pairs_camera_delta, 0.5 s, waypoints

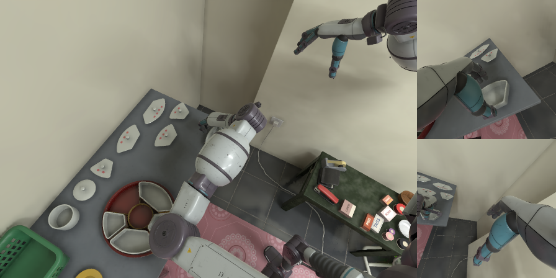R 362 -264 735, -7 48 87, -63 -70 34, 119, tips 21 -14 152, 30 130 154, 6 130 155. L 36 -27 966, -7 48 87, 90 41 -16, 86, tips 22 -5 153, 34 -110 155, 9 -111 155. Base. Camera 898, 7 -48 -87

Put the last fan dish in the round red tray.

R: position x=+0 y=+0 z=+0 thumb thumb_x=+0 thumb_y=+0 thumb_z=+0 | L: position x=-2 y=+14 z=+23 grip=-12 thumb thumb_x=+0 thumb_y=-8 thumb_z=+0 index index_x=+0 index_y=+7 index_z=+0 middle middle_x=+0 middle_y=+8 middle_z=+0 | base forward=+0 left=+0 turn_left=+0.0
